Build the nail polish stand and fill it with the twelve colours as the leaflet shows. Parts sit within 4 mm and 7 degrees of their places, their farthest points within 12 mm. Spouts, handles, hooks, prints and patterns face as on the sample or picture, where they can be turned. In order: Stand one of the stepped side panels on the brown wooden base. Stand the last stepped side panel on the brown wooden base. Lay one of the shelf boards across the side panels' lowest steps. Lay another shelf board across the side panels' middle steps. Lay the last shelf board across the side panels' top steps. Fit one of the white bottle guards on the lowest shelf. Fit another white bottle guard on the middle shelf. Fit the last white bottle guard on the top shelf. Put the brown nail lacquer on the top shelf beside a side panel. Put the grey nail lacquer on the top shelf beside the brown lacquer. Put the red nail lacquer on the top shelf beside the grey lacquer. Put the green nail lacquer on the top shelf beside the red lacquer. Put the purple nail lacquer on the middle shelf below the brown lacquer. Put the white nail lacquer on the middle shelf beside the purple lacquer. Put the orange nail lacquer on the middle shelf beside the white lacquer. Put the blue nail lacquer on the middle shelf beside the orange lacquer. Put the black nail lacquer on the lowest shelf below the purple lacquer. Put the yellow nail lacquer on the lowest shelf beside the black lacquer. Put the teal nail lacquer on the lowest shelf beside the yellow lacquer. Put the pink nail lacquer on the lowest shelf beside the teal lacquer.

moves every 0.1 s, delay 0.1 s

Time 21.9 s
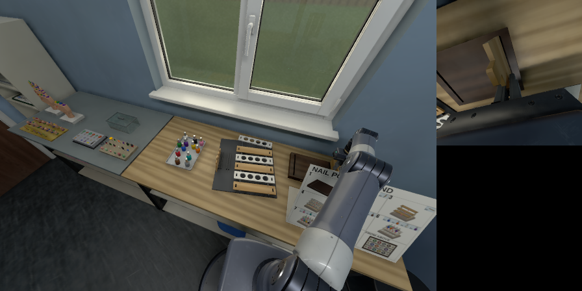C549 R658681368497600494594501465005e606597311

hold
R499500499
R500506499
R500511499499499500500
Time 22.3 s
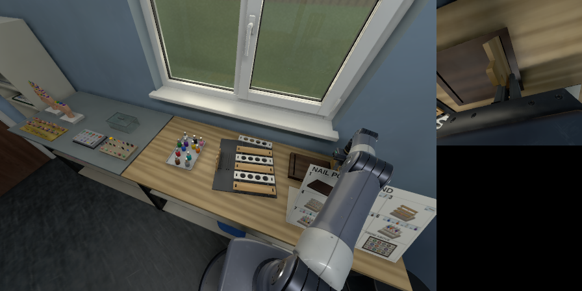C549 R659682368498600494594500465005e607597311

R500513499
R499512500
R500514500
R499516499
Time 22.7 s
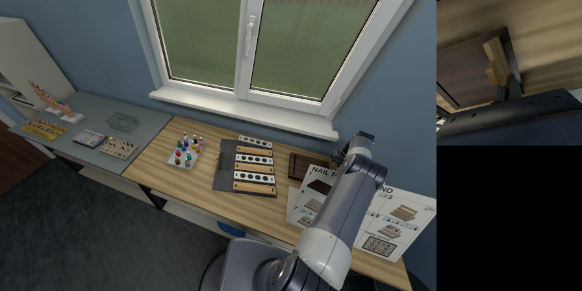C549 R659686369498600494594500466006e607601312

hold
R500514500498500501500
R500512500
R500510500
